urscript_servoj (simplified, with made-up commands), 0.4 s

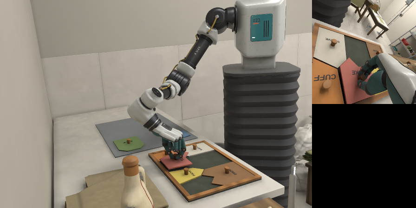R joints 16 33 77 74 -98 -92, 399 -346 41, 0 9 -100, 0 100 9, 8, tips 16 33 124, 24 56 125, 7 54 125, -10 42 60, -21 40 55. Torso joints 434. Base. Camera 1309 -181 483, -94 -23 -25, -22 97 -8
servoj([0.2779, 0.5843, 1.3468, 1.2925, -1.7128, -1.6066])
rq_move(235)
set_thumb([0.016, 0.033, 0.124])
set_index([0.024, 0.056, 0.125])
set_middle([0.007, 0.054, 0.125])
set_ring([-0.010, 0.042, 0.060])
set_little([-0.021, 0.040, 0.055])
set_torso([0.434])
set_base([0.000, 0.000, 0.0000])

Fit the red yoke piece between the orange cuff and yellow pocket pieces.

servoj([0.2929, 0.5659, 1.3064, 1.2693, -1.7158, -1.6436])
rq_move(255)
set_thumb([0.016, 0.037, 0.123])
set_index([0.023, 0.053, 0.124])
set_middle([0.006, 0.052, 0.124])
set_ring([-0.010, 0.041, 0.061])
set_little([-0.021, 0.040, 0.054])
set_base([0.000, 0.000, 0.0001])
